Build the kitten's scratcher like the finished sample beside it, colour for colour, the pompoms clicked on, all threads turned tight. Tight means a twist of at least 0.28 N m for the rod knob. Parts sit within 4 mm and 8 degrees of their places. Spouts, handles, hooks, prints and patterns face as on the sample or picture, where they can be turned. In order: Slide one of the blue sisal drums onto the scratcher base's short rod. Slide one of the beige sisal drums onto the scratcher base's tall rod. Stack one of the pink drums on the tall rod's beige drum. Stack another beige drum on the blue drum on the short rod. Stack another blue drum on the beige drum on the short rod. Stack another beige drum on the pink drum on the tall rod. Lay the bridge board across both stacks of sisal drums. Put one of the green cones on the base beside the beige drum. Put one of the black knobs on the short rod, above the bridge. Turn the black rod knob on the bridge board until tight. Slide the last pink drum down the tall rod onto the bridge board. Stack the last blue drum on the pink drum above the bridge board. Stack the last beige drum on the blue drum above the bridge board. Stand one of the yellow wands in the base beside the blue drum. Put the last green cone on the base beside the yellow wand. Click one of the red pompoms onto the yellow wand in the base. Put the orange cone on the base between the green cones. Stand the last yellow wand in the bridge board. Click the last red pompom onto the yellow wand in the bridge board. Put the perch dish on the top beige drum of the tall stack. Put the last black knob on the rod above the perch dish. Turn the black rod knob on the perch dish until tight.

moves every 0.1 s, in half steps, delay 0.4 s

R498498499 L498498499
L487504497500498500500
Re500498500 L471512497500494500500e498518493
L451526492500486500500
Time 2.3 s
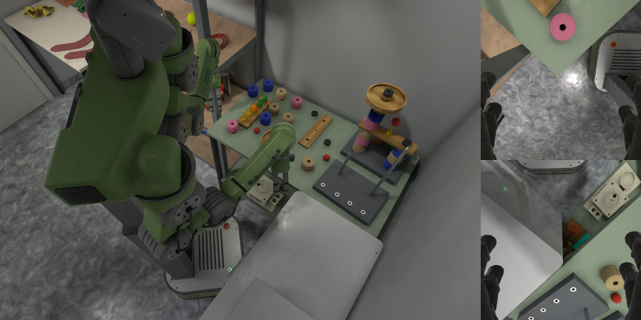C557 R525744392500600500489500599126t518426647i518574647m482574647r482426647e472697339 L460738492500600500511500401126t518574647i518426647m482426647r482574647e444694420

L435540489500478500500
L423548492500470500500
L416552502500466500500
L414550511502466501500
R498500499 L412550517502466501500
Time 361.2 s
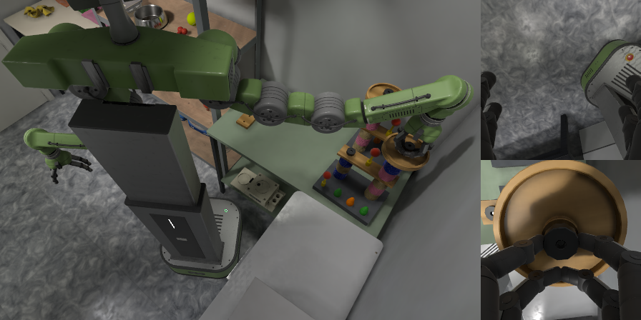C557 R628699391500600500572500431027t518479645i518522646m482504640r482495640e557665401 L299774415500600500591500541126t518574647i518426647m482426647r482574647e374724423

R497498500500500500500i499450466
Ri499450466
Ri499450466
Ri499450466
R497498503t500525489i499463482m500479487r500521487
R497498503500502500500t500506499i500490498m500494498r500506498
R499496504500504500500t500499500i500501500m500501500r500499500
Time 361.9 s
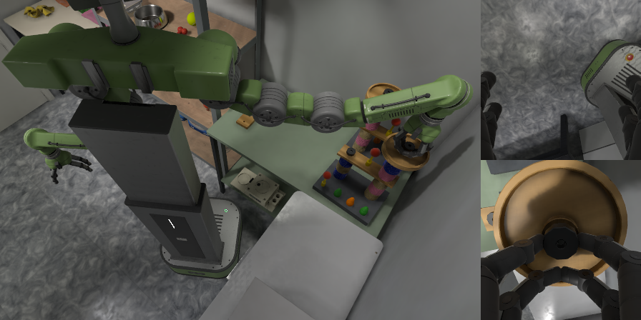C557 R628699391500600500567500426027t518479645i518522646m482504640r482495640e557665401 L299774415500600500591500541126t518574647i518426647m482426647r482574647e374724423

R499498504500506500500t500499500m500502500r500498500
R499498502500492500500t500499499i500501499m500502499r500498499
R504498495500446500500t500498500i500501500m500502500r500498500
R509498492500404500500t500494500i500505500m500511502r500489502
R514498493500382500500i500505500m500516504r500484504
R515498495500378500500t500497500m500516504r500484504
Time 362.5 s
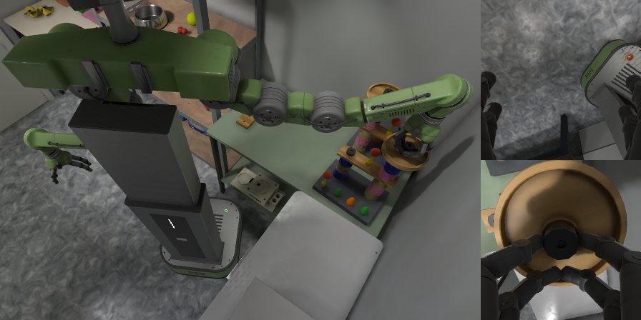C557 R628699391500600499565500424032t518477646i518525647m482507641r482492641e557664402 L299774415500600500591500541126t518574647i518426647m482426647r482574647e374724423

R517498499500378500500t500500501i500500499m500511503r500490503
R516498503501380498500i500499500m500506502r500494502
R513498509501380498500m500503501
R511498512500378500500m500502501
R511496515500378500500
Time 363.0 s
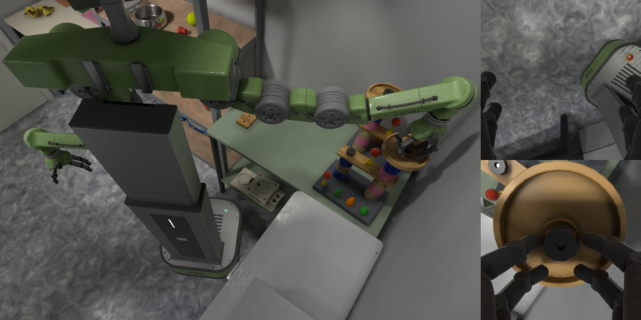C557 R632699390500600500600500502043t518471646i518530647m482523645r482476645e558659401 L299774415500600500591500541126t518574647i518426647m482426647r482574647e374724423

R507496516500378500500r500499500
R503498518501380498500
R500498518501380498500
R494498519500378500500
R490496518498378499500e494506510
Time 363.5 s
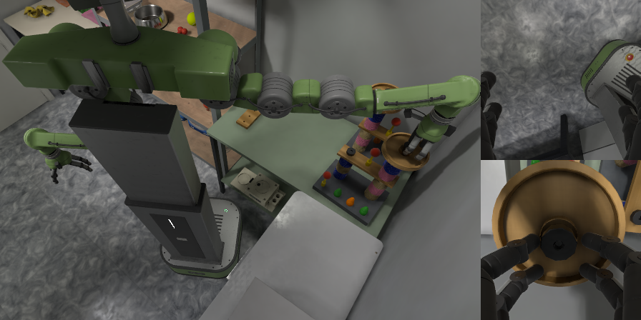C557 R635699392499600500545500589041t518472647i518529647m482528647r482472646e560649402 L299774415500600500591500541126t518574647i518426647m482426647r482574647e374724423

R486498517498378499500e491514511
R484500513500378500500e489518507
R482498511500380500500e490520505 Le500498500
R478500507500378500500e489520504
R479498503500378500500e486514501
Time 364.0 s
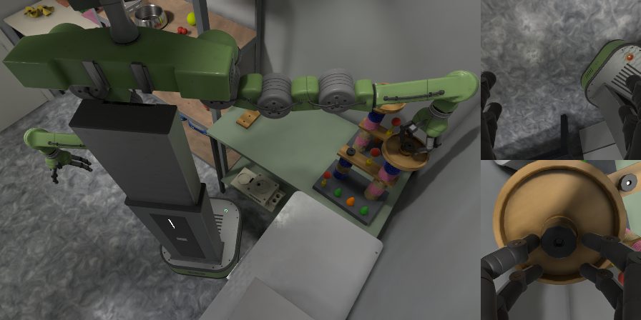C557 R635699397500600500443500582041t518472647i518529647m482528647r482472646e559646404 L299774415500600500591500541126t518574647i518426647m482426647r482574647e374724423

R480498499500392500500e489510501
R487498500500436500500e496506499
Re500500500
hold
R497500500500500500500
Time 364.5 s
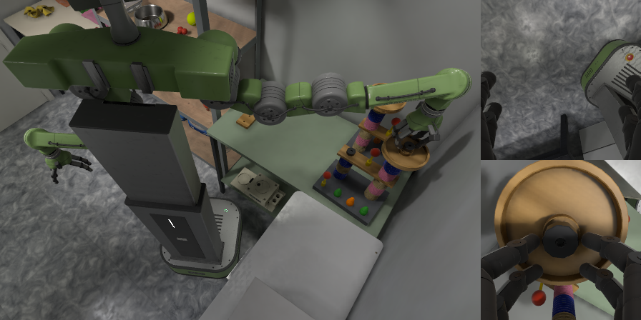C557 R631699399500600500401500490041t518472647i518529647m482528647r482472646e556651406 L299774415500600500591500541126t518574647i518426647m482426647r482574647e374724423

hold
R497498500
Rt500505500i500496500m500496500r500504500
R498498499500504500500t500510500i500490500m500490500r500509500
R501498498500518500500t500513500i500488500m500488500r500512500
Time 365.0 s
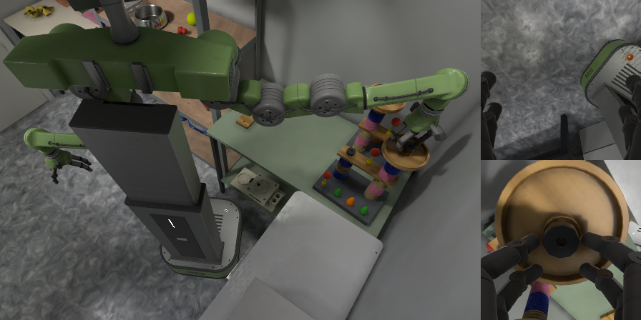C557 R630699399500600500404500472041t518472647i518529647m482528647r482472646e555651406 L299774415500600500591500541126t518574647i518426647m482426647r482574647e374724423

R506498500500558500500t500502499i500496499m500491499
R511498499500594500500t500516493i500476490m500480491r500519492
R515500497500614500500t500530484i500459477m500466478r500534479
R514498493500616500500t500538478i500451468m500462472r500538472
R512496489500616500500m500471479r500529479
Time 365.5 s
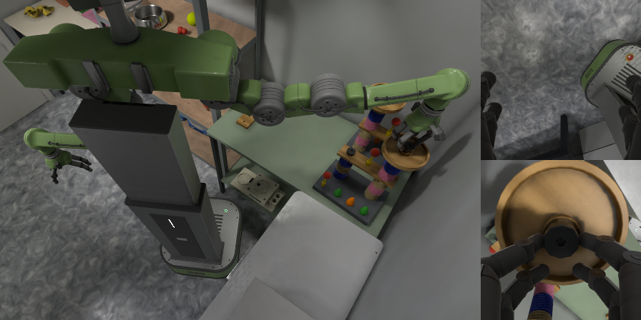C557 R631699399500600500402500480031t518478648i518525648m482518647r482481647e555651405 L299774415500600500591500541126t518574647i518426647m482426647r482574647e374724423

R509496487500616500500t501538478i500450467m500470479r500530479
R506496487498616499500t501538479m500470480
R502496486498616499500
R499496483501618498500
R495496485501616498500
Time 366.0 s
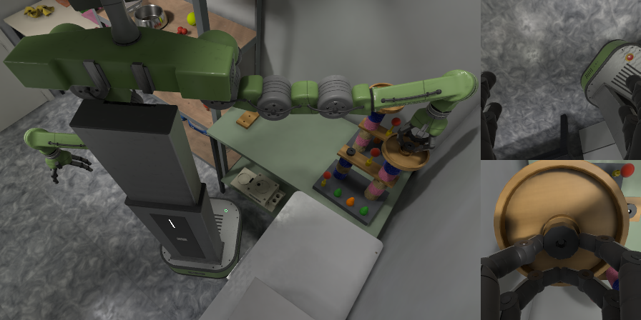C557 R635699397499600500430499571027t518479646i518523646m482504639r482495640e559652405 L300774415500600500591500541126t518574647i518426647m482426647r482574647e374724423

R492496485500616500500
R488496487500618500500
R485496490500616500500
R484496491500618500500
R481496494500616500500
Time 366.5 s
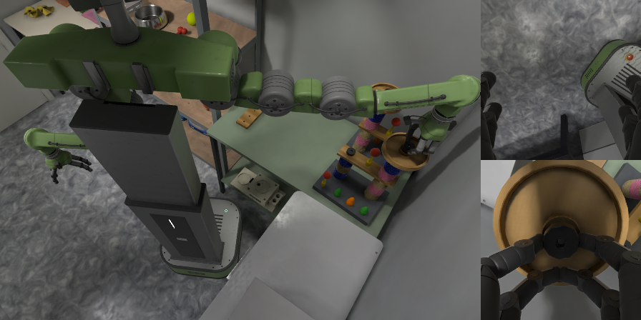C557 R636699392500600500524500597027t518479646i518523646m482503640r482494640e560651402 L299774415500600500591500541126t518574647i518426647m482426647r482574647e374724423

R483496498500608500500
R503498505500458500500
hold
hold
hold
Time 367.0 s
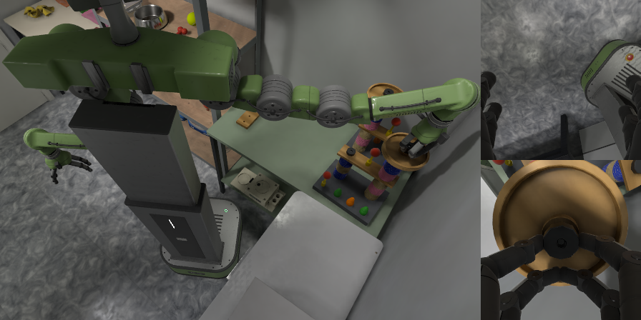C557 R633699389500600500595500531028t518479646i518523646m482503640r482494640e559657400 L299774415500600500591500541126t518574647i518426647m482426647r482574647e374724423

hold
R495500506500512500500
R492500509500526500500
R494500510500520500500
hold
R498500509500500500500
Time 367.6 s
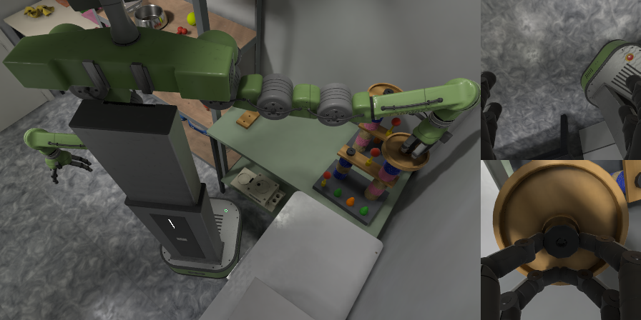C557 R634699389500600500584500555027t520480646i518523646m482503640r482494640e560655400 L299774415500600500591500541126t518574647i518426647m482426647r482574647e374724423

hold
R498500509500502500500
R495502509500516500500
R493502508500528500500
R495502509502522501500
R497502510502510501500
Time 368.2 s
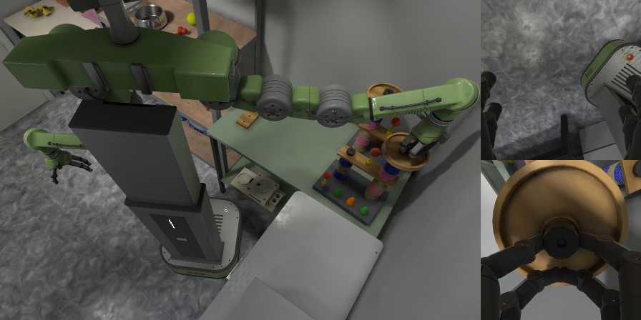C557 R633699389500600500590500544027t518479646i518523646m482503640r482494640e559657401 L299774415500600500591500541126t518574647i518426647m482426647r482574647e374724423

hold
hold
R491502511500540500500
R485502511500578500500
R482502511500598500500
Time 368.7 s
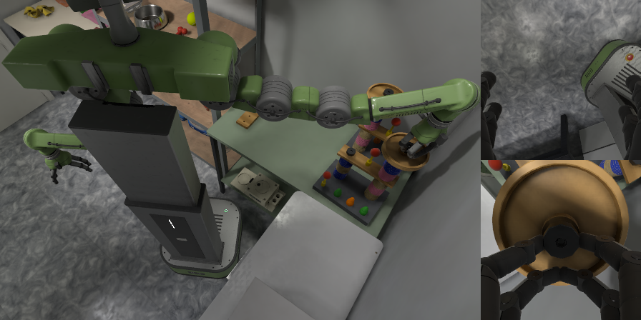C557 R633700389500600500595500531027t517479646i518523646m482503640r482494640e559657400 L299774415500600500591500541126t518574647i518426647m482426647r482574647e374724423

R484504513500596500500
R488504514500574500500
R505498504500474500500
hold
R505500504i499449466m500471478r500531478
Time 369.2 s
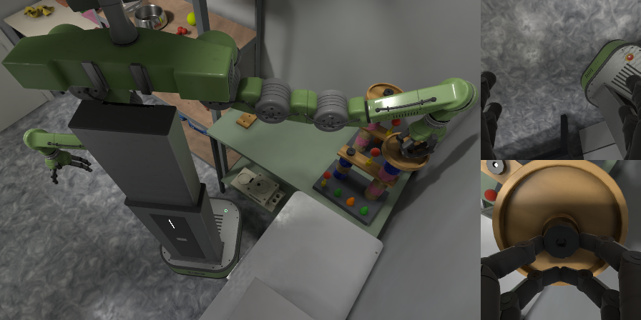C557 R630700389500600500598500481027t516480646i518523646m482503640r482494640e559662400 L299774415500600500591500541126t518574647i518426647m482426647r482574647e374724423

Ri499450467
hold
R499500507500506500500
R498502509500520500500
R498502511500526500500
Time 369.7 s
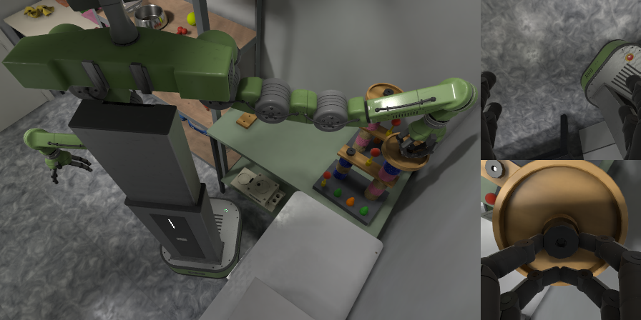C557 R630700389500600500599500485027t518479646i518523646m482503640r482494640e558662400 L299774415500600500591500541126t518574647i518426647m482426647r482574647e374724423

R500502513500518500500i499449467
hold
Ri499449466
Ri499449467
R501502508500506500500i499449467
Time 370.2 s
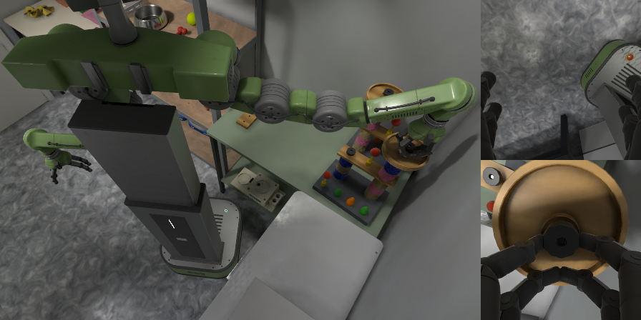C557 R630700389500600500596500472027t517480646i518523646m482503640r482494640e558662400 L299774415500600500591500541126t518574647i518426647m482426647r482574647e374724423

R498504509500520500500i498449466
R497504510500528500500i498449467
R498504509500520500500i498450467
Rt503537479i498449466
Ri498450466
Ri498450467
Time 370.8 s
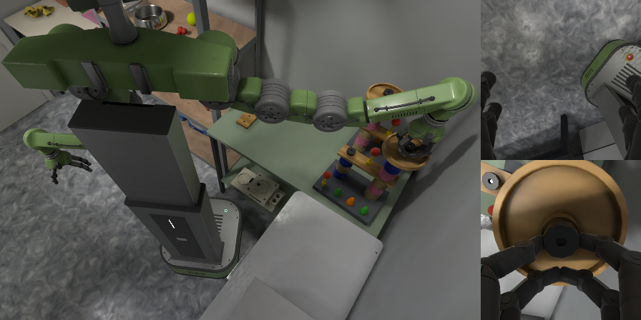C557 R630700389500600500594500466027t517480646i518522646m482503640r482494640e558663401 L299774415500600500591500541126t518574647i518426647m482426647r482574647e374724423

Rt502524489i498466484m500481488r500520488
R501502508t500504499i500493499m500496499r500504499
Rt500499500i500501500m500501500r500499500
R501500508500504500500t501499500i500501500m500501500
Rt501500499i500502499m500501499r500499499
Rt501499500i500502500m500501500r500499500
Rt502495499i500507500m500512502r500488502
